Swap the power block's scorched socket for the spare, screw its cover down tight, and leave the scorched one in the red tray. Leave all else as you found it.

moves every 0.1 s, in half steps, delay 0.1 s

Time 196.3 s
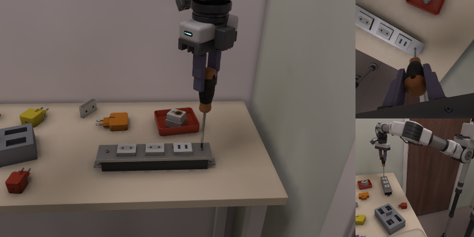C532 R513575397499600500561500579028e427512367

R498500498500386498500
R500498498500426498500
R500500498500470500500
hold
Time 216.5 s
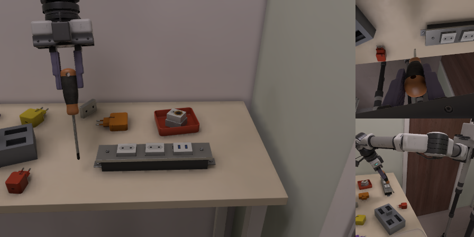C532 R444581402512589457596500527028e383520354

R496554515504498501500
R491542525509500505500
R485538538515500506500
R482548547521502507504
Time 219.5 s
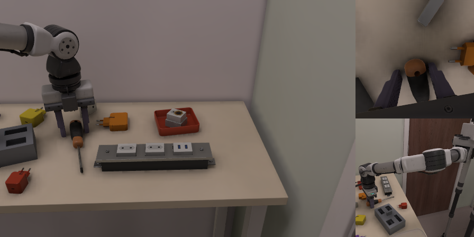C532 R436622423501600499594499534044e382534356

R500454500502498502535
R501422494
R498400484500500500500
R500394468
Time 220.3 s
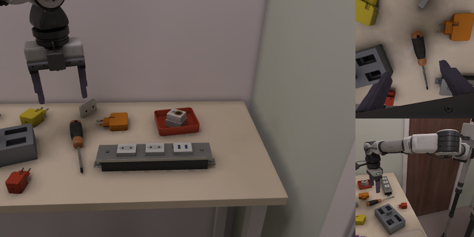C532 R436592414500600500594500534079e377516348

hold
hold
hold
hold
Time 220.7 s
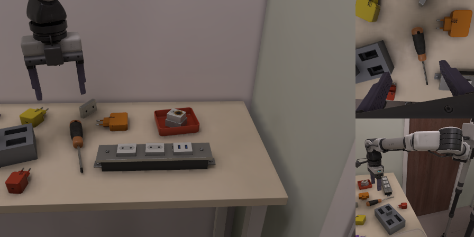C532 R436590413500600500594500534079e376514346

hold
hold
hold
hold
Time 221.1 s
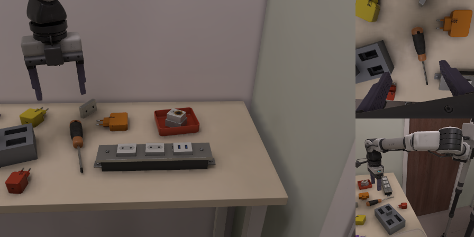C532 R436590413500600500594500534079e376514347

hold
hold
hold
hold
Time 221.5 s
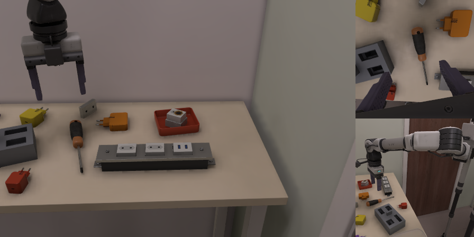C532 R436590413500600500594500534079e376514347

done
